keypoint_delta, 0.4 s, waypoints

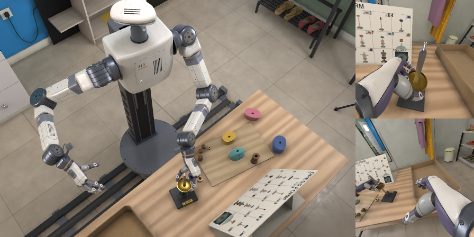R -353 1387 582, 73 64 24, 31 0 -95, 96, tips 15 -12 123, 21 106 124, 4 106 125, -13 107 122, -28 104 102. L 31 1512 591, -42 75 -51, -78 -1 62, 46, tips 14 -5 124, 15 -86 126, 6 -45 62, -10 -43 56, -22 -42 51. Base. Camera 1673, 0 84 54, 100 0 0

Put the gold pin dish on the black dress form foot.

R500500500t500500500 L500591500512500490488500510t501482499i501517499m500500500r500501500l501501501 B500500500
